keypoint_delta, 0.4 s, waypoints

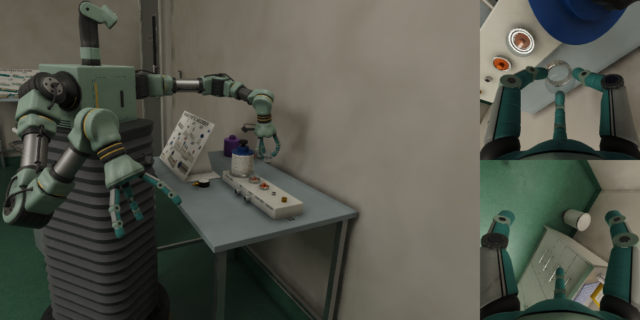R -206 358 694, 49 85 -19, 44 -44 -78, 142, tips 0 -82 147, 71 41 147, -71 41 147. L 133 383 1371, 13 98 15, -34 -10 94, 45, tips 0 31 146, 26 -15 146, -26 -15 146. Base. Camera 547, 1 29 96, 100 -5 0

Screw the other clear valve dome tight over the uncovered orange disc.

R500500499500500501500500501t500500500i500500500m500500500 L490523381494503485496499519t500490497i488507495m512508495 B500500500
